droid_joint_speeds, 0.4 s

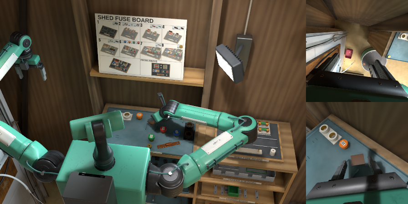R joints 101 50 -106 120 -108 43 -150, 579 -112 56, 43 48 -77, 75 -66 1, 62. L joints 150 63 -123 89 115 -112 24, 499 478 341, 0 0 -100, 0 -100 0, 110. Torso joints 497. Base. Camera -673 -312 1387, 71 12 -69, 15 -99 -2

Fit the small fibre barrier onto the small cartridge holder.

[-0.05, -0.05, -0.01, -0.06, 0.01, -0.04, -0.03, 0.43, 0.00, 0.00, 0.00, 0.00, 0.00, 0.00, 0.00, 0.00, 0.000, 0.000, 0.000, 0.000]
